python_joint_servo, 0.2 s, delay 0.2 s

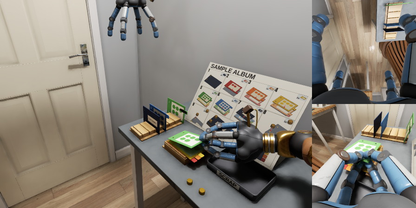R joints 25 46 -87 58 129 -74 34, 587 115 81, -44 86 -25, 65 11 -75, 2, tips 0 -11 178, 10 0 178, -1 11 178, -11 0 179. L joints 82 87 -81 101 89 -99 150, 589 582 392, -1 0 -100, 64 -77 0, 195, tips 0 110 179, 110 0 179, 0 -110 179, -110 0 179. Torso joints 452. Base. Camera 122 -224 496, 53 72 -45, 80 -60 0
right.servo_j([0.442, 0.800, -1.512, 1.010, 2.254, -1.297, 0.591])
right.gripper.move(0.002)
right.move_thumb(0.000, -0.011, 0.178)
right.move_index(0.010, 0.000, 0.178)
right.move_middle(-0.001, 0.011, 0.178)
right.move_ring(-0.011, 0.000, 0.179)
left.servo_j([1.423, 1.521, -1.419, 1.769, 1.551, -1.731, 2.609])
left.gripper.move(0.195)
left.move_thumb(0.000, 0.110, 0.179)
left.move_index(0.110, 0.000, 0.179)
left.move_middle(0.000, -0.110, 0.179)
left.move_ring(-0.110, 0.000, 0.179)
torso.move(0.452)
base.move(0.000, 0.000, 0.000)

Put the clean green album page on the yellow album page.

right.servo_j([0.441, 0.799, -1.512, 1.003, 2.254, -1.300, 0.586])
right.gripper.move(0.000)
right.move_thumb(-0.001, 0.010, 0.164)
right.move_index(-0.020, 0.002, 0.156)
right.move_middle(0.001, -0.020, 0.155)
right.move_ring(0.021, -0.003, 0.155)
